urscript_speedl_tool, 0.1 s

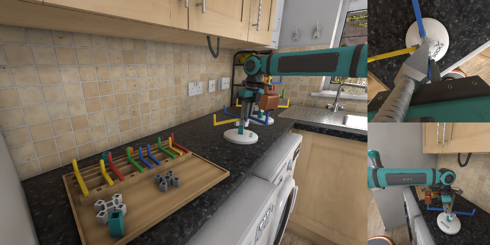R 302 229 796, -3 99 10, 94 0 35, 11. Base. Camera 363, -1 31 95, 100 2 0

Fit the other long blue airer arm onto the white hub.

speedl(in_tool([-0.001, -0.001, 0.047, 0.02, -0.03, 0.03]), a=5)
rq_move(255)
set_base([0.000, 0.000, 0.00])
